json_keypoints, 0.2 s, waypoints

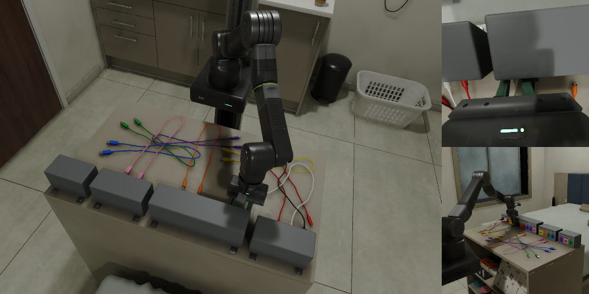R 711 257 896, 17 -1 -98, 1 -100 1, 22. Base. Camera 1232 287 1739, -66 -15 -74, -30 95 7
{"arm": {"points": [690.2, 258.2, 1013.9, 710.8, 278.6, 895.5, 711.2, 236.3, 895.8]}, "base": [0.0, 0.0, 0.000]}

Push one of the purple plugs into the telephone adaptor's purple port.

{"arm": {"points": [665.0, 252.6, 1035.6, 686.6, 273.6, 917.5, 686.5, 231.3, 917.5]}, "base": [0.4, 0.1, -0.001]}
